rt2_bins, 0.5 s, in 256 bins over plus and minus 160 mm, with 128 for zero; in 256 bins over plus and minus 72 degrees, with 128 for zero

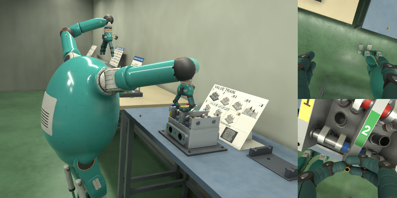R 373 -332 1034, 1 0 -100, 26 -97 0, 1, tips 0 -11 130, 12 5 129, -12 9 131. L 337 430 1256, 0 0 -100, 0 -100 0, 126, tips 0 75 145, 12 -74 147, -12 -74 147. Base. Camera -558 -1203 1400, 61 76 -24, 79 -61 7

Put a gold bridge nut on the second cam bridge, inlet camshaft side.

0 126 125 128 128 128 66 252 128 125 129 128 128 128 128 131 130 128 128 128 128 128 128 0 128 128 128 128 128 128 128 128 128 128 128 128
